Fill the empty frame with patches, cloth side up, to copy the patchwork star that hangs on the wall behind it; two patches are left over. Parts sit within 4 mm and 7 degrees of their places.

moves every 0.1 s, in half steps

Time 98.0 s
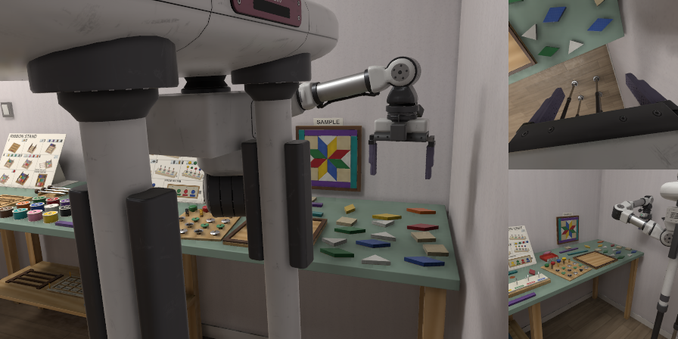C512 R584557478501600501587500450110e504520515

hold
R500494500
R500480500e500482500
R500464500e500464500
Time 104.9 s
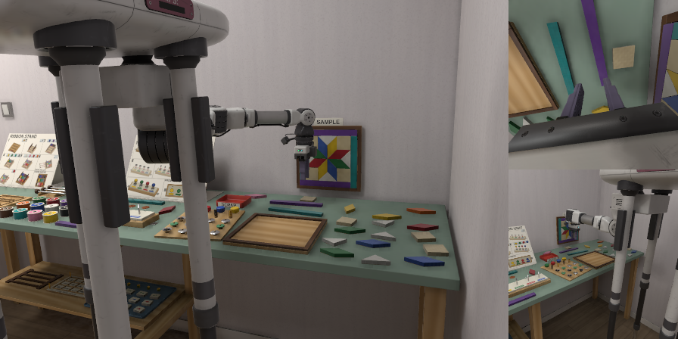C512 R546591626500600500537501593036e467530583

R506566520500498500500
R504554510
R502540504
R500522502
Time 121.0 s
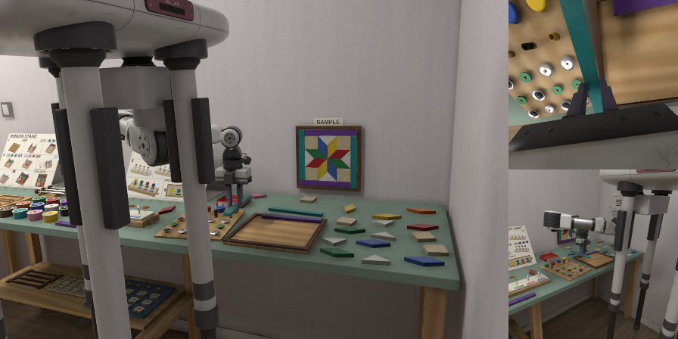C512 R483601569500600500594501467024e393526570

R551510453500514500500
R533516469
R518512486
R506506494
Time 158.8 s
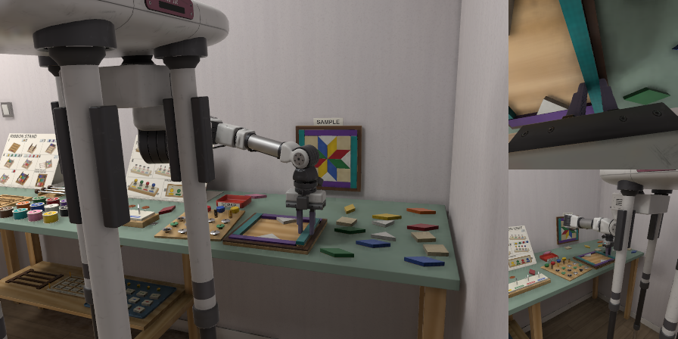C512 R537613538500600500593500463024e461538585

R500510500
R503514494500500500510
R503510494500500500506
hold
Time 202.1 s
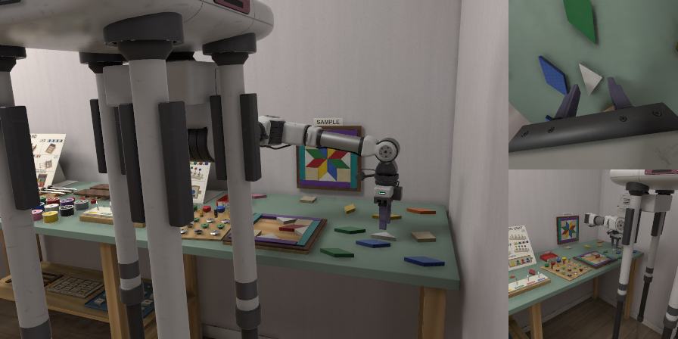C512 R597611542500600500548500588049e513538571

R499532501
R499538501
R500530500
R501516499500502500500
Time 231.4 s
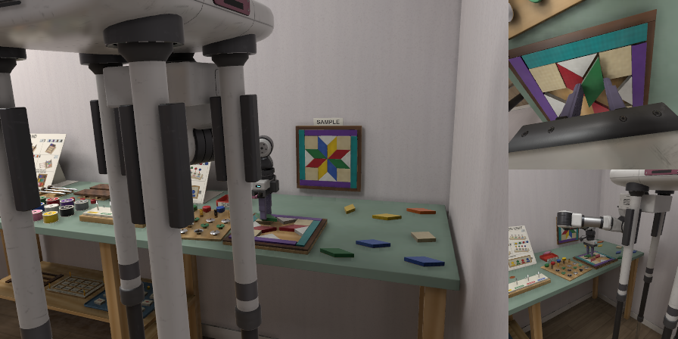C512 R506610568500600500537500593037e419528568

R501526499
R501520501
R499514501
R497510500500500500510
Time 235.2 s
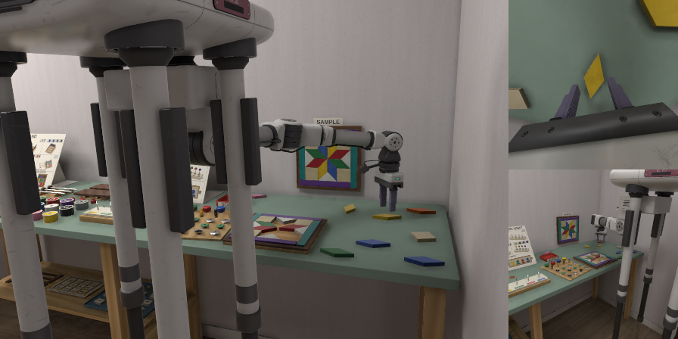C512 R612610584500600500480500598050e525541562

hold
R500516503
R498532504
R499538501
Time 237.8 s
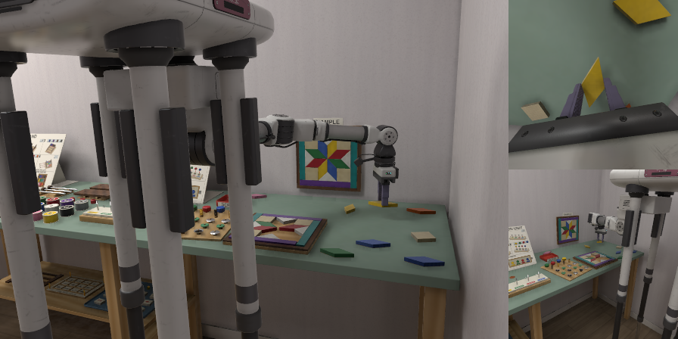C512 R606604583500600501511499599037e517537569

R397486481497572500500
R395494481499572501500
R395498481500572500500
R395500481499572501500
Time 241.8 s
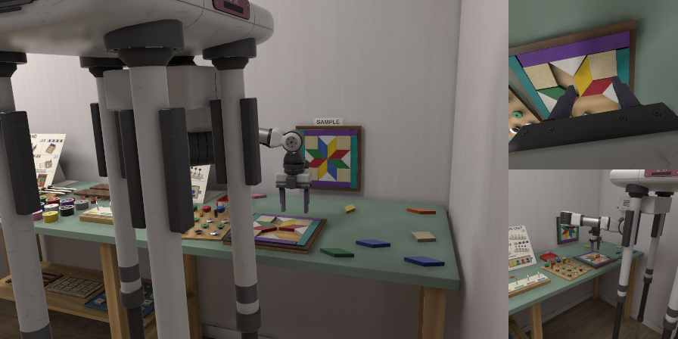C512 R533604565500600500595500468066e445530580

R603494467500490500500
R605498466500488500500
R605500466500488500500
R605500466500490500500e613518498
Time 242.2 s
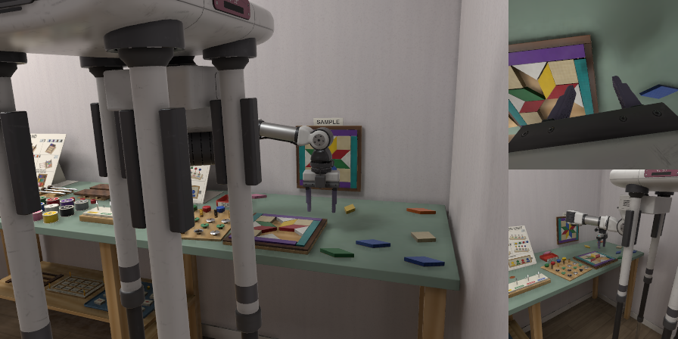C512 R554603559499600500597501475066e469531583

R605502466500490500500e609514491
R605502466501488499500e608510484
R606502467501488499500
R606498467501490499500
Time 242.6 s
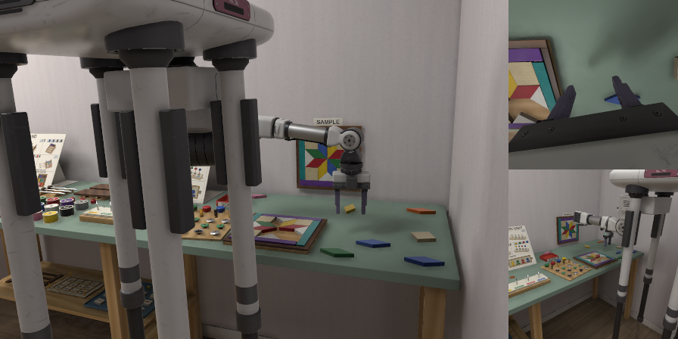C512 R576603552500600500599500483066e492534580

R605502466500490500500
R605502466500490500500
R605502466499490499500
R606502467500488497500
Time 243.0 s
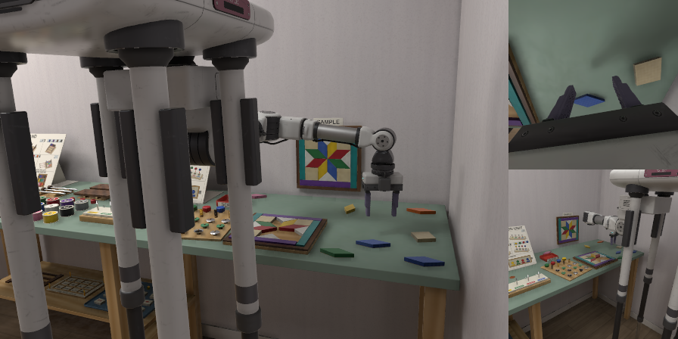C512 R598603544499600500600501490066e513535571

R604506468501488499500
R600510470501490499500
R584518473501494499500
R566524480501496499500
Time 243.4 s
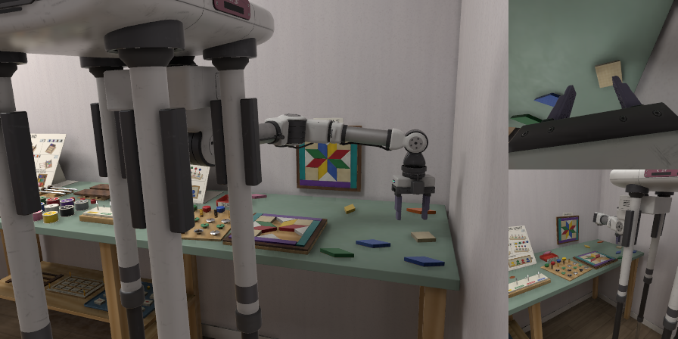C512 R618605538499600500600501498066e531538558

R543530487
R523528495
R508520500
hold
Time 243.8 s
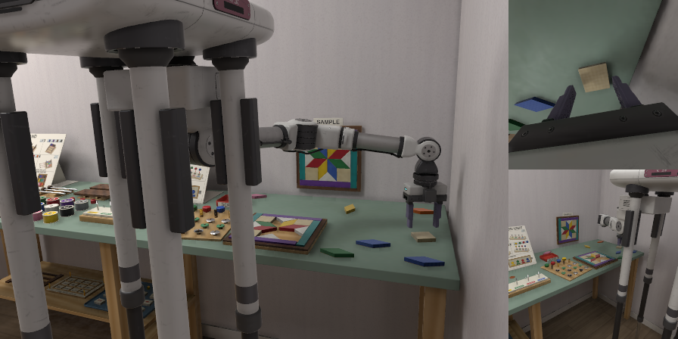C512 R624610536500600500600500499066e536541552

hold
R500498500
hold
hold
R501516499
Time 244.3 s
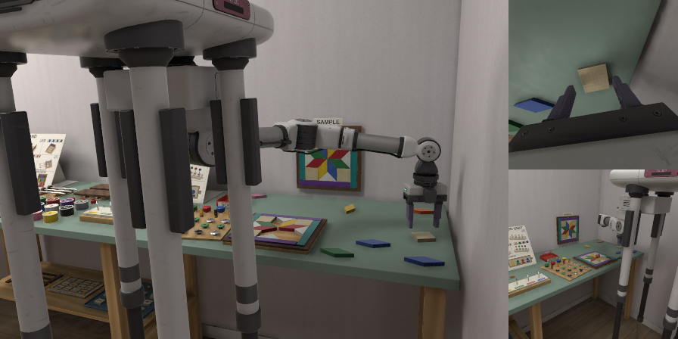C512 R624610536500600500600500498066e536541552

R504532499
R504538499
R503528500
R500516500
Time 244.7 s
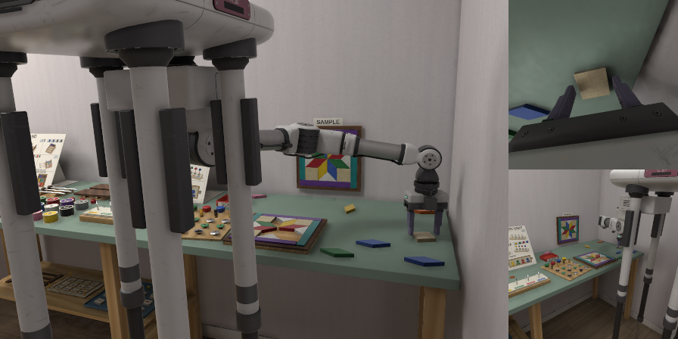C512 R625617536500600500600500499066e537544551

hold
hold
R500498500500500500485
hold
R500500500
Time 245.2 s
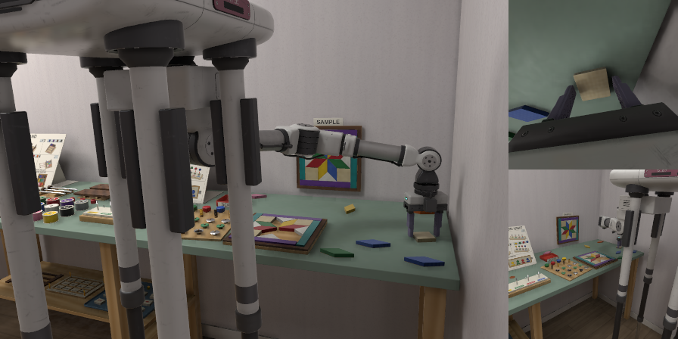C512 R625617536500600500600500499066e537544551

hold
hold
hold
R500500500500500500495
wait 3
R500484500
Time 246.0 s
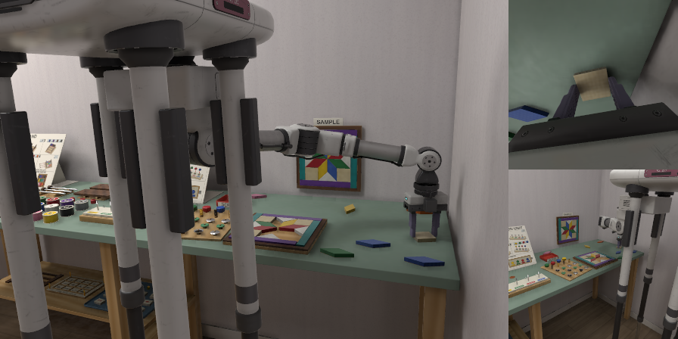C512 R625617536500600500600500499054e537544551

R497466500
R484440501500504500500
R465428500500508500500
R431440502500512500500
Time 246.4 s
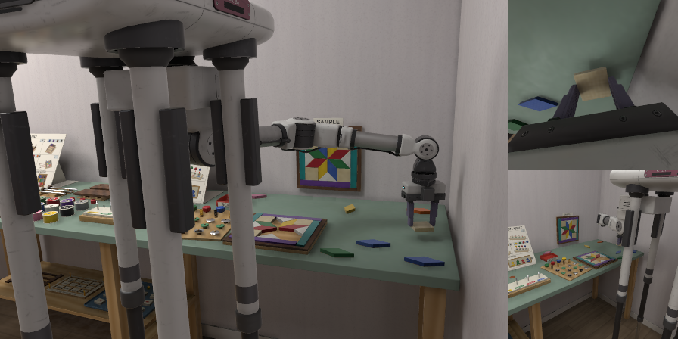C512 R621607536500600501600500496054e534538555

R399468503499512501500
R384488504499512501500
R380494503499512501500
R381498501499512501500e404498559
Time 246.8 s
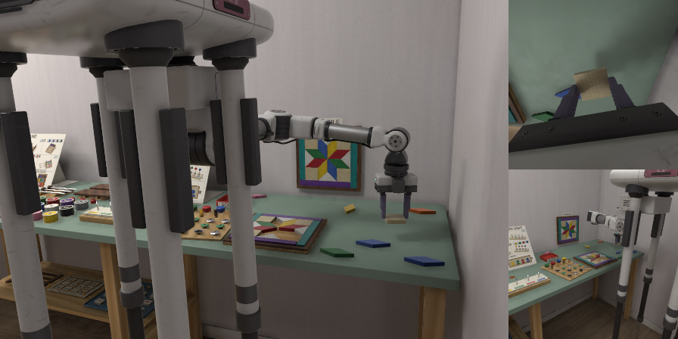C512 R603602537501600501599500488054e516534569

R381500501499512501500
R381500501499512501500
R380500503499514501500
R380500503499514501500
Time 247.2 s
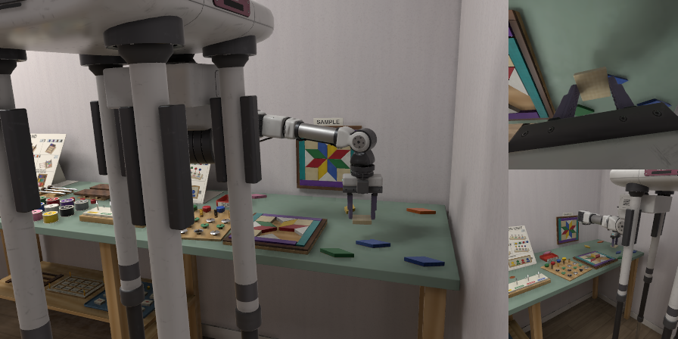C512 R575602537500600500598500478054e496533579

R378500501499512501500
R380500503500512500500
R380500503500512500500
R381502501499512501500
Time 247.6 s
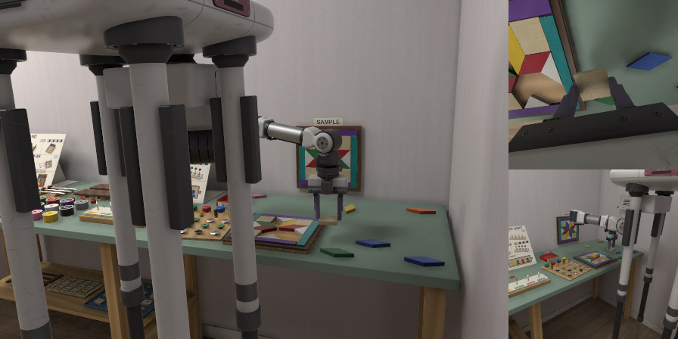C512 R550602538501600501595499470054e473530583

R384506501499512501500e383500497
R398512502499510501500
R416520501
R443524501
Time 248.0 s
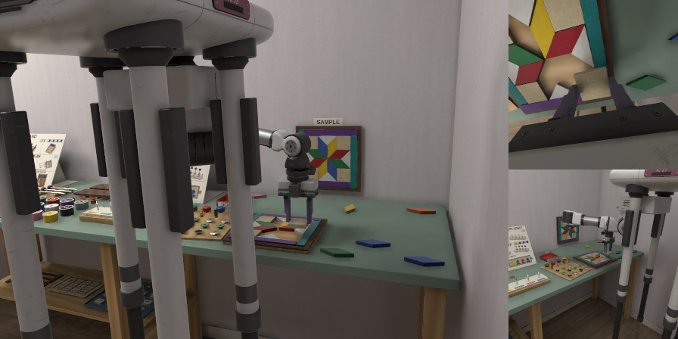C512 R529605538500600500593500463054e452531581

R467528500500502500500
R486518499
hold
hold
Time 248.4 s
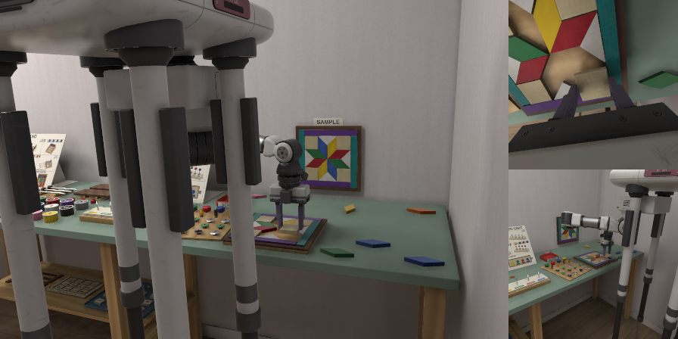C512 R525608538500600500593500463054e447532581

hold
R500510500
R501518499
R501520499
R503516500
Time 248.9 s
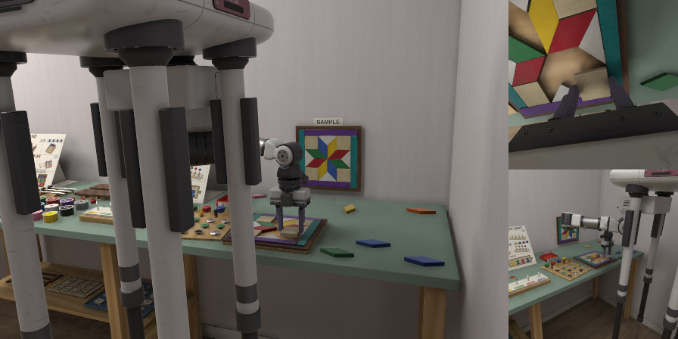C512 R525611538500600500593500463054e448533581

R500514500
R501512499
R502512496
R502510493500500500510
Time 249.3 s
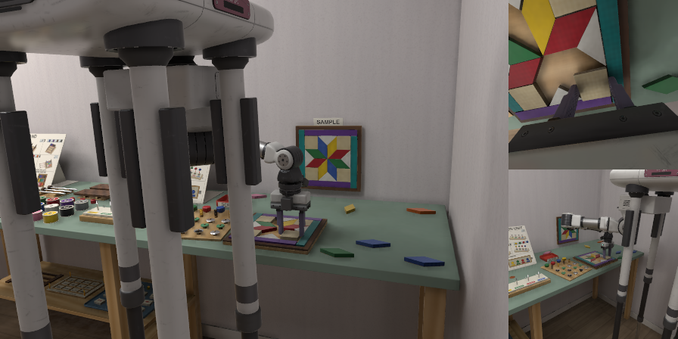C512 R525614537500600500593500463054e449535581

R502506496500500500505
hold
hold
hold
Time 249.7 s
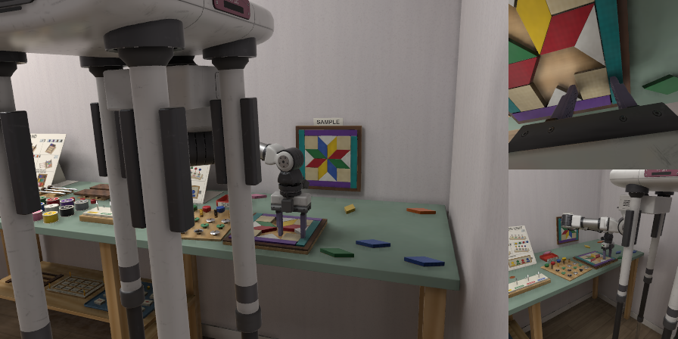C512 R525615537500600500593500463059e450535581

hold
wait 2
R500486500
R503470497500504500491
R520452489500518500500
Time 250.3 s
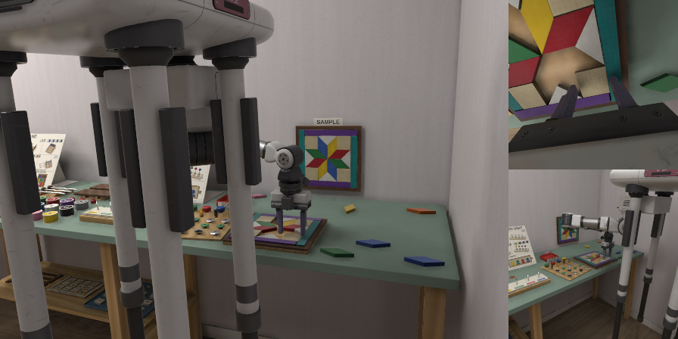C512 R526612537500600500592500462059e450534581

R542446480500530500500
R568460467501538501500
R585480456500540500500e617502509
R597494451500540500500e632512501
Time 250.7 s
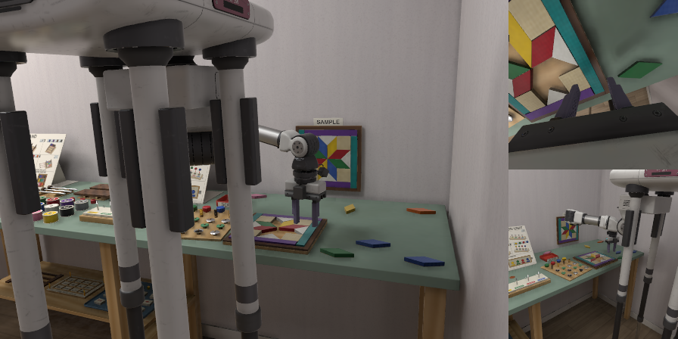C512 R538604530500600500580500440050e467530583

R597500451500540500500e625512493
R597502451500540500500
R597500451500540500500
R597500451499540499500
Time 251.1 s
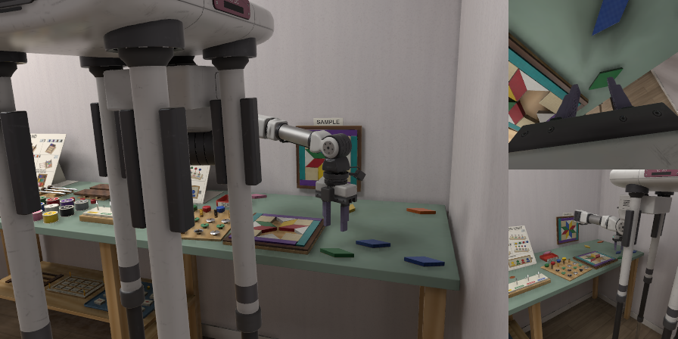C512 R558604520499600500560501420050e492532580

R597500451499540499500
R597502451499540499500
R597500451501540499500
R594502451501540499500
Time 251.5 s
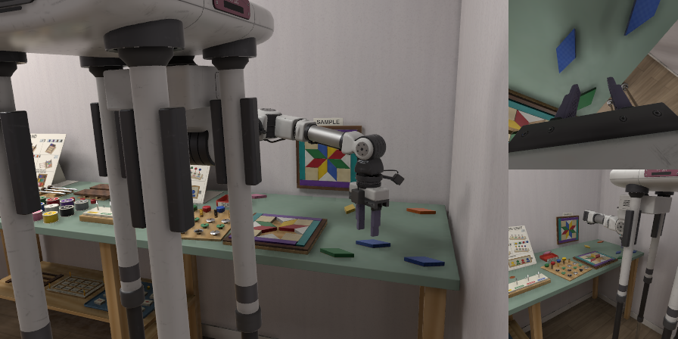C512 R578604510499600500535500406050e513533571

R595502453500540500500
R595506453499540499500
R595508453499538499500
R584516458500530497500
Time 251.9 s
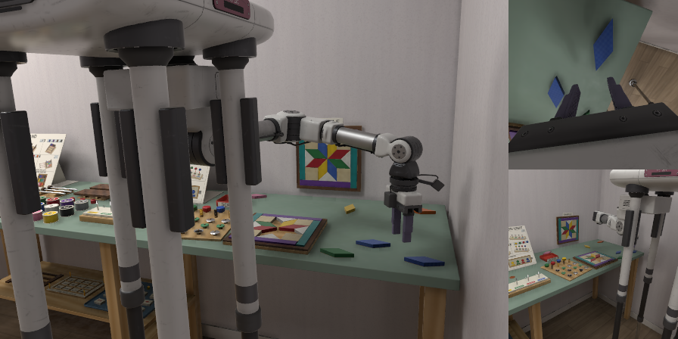C512 R598604500499600500508500400050e530535558

R566524466501518499500
R543530479
R524530488500502500500
R510520496
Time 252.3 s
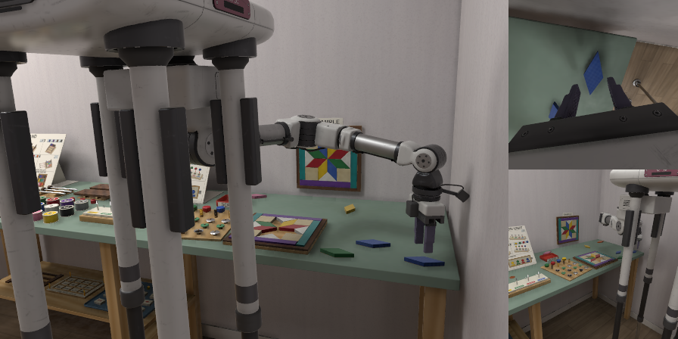C512 R608609495499600500499500400050e538538550

hold
hold
hold
R501516501
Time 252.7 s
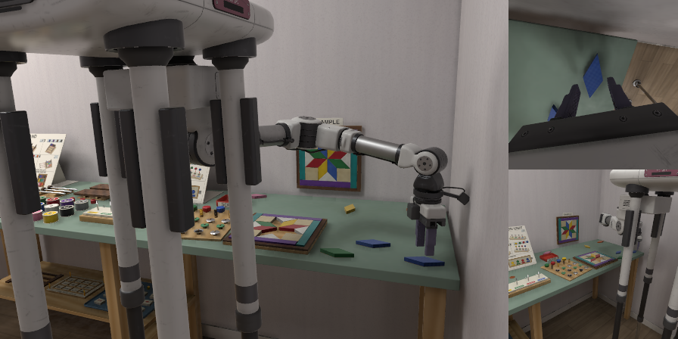C512 R608611495499600500499500400050e538539549

R501532501
R500538500
R500528500
R500514500
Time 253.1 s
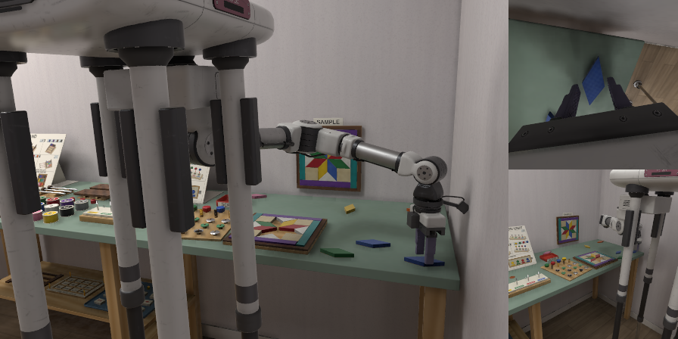C512 R609617495499600500499500400050e539542549

R500506500
hold
R500500500499500499486
hold
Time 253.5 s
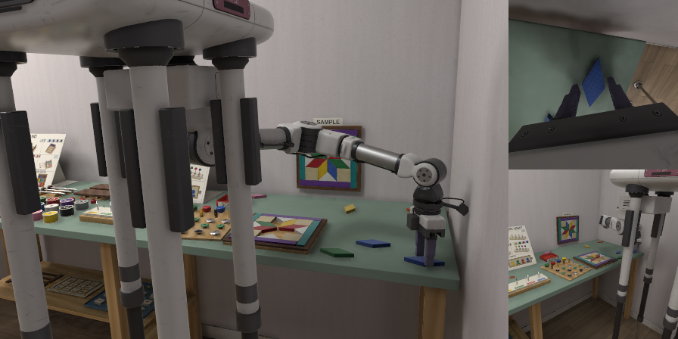C512 R609618495500600500499500400050e539542549

R500500500
hold
R500502500501498501495
hold
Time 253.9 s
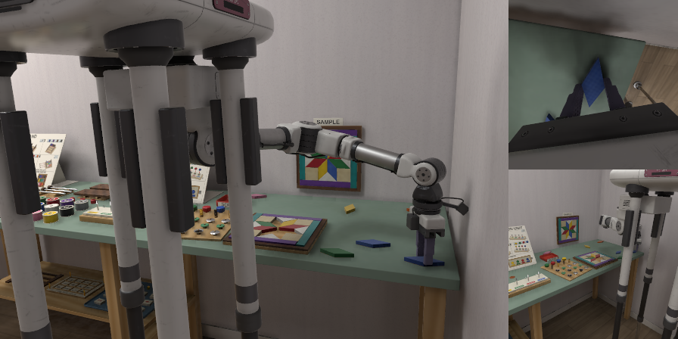C512 R609617495500600500499500400038e539542549

R500502500500500500500
hold
hold
R500488500
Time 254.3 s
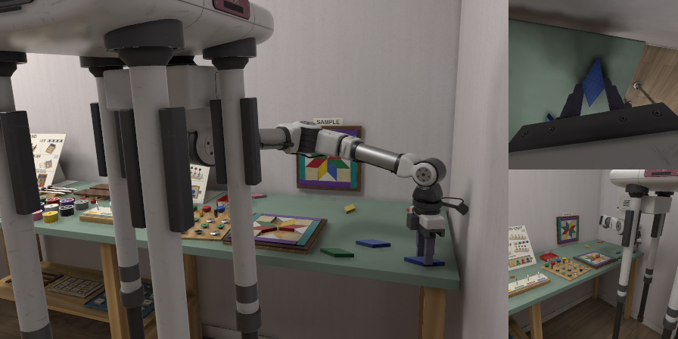C512 R609618495500600500499500400037e538542549

R499470501500496500500
R490442507500480500500e491474514
R477426516500460500500e481466526
R447440531501446501500e457468548
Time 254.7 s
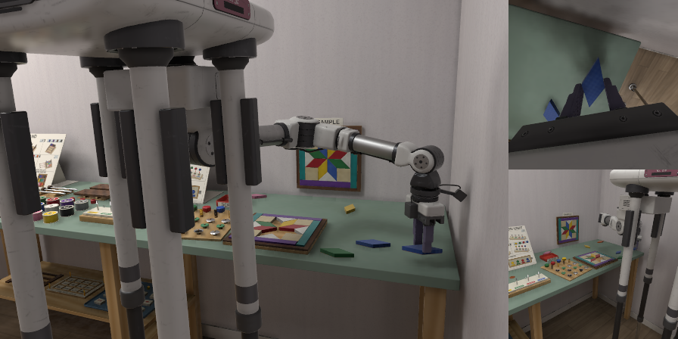C512 R606608496500600500513500401037e536538552

R419464545501440501500e435482566
R403484554500440500500e421490574
R402494556500440500500
R402498556499440501500
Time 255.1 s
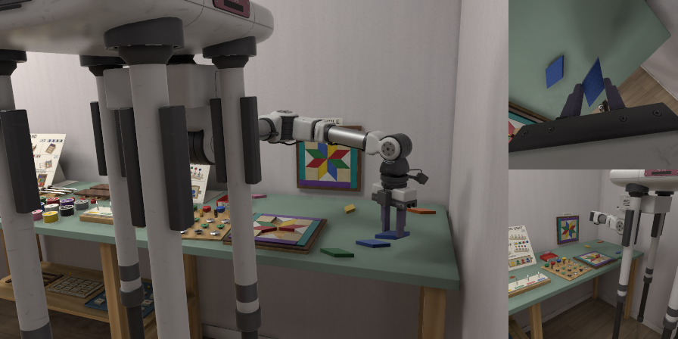C512 R588603506501600500553500415037e521534566

R400500554500440503500
R399500556500440503500
R399500556501440501500
R400500554500438500500
